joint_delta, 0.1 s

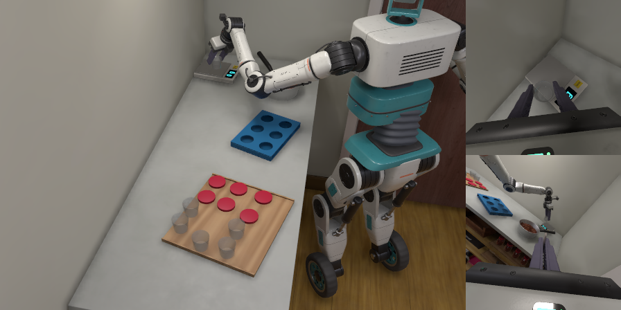R joints -3 38 14 130 -77 69 113, 392 -140 225, 35 91 -24, 89 -24 40, 3. L joints 45 40 -18 79 -144 82 17, 654 450 107, 56 12 -82, 20 -98 0, 51. Torso joints 361. Base. Camera -1114 1100 1091, 72 -30 -63, -38 -93 1

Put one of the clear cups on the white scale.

R500500500500500500500497 L540454466436473466497498 B500500500
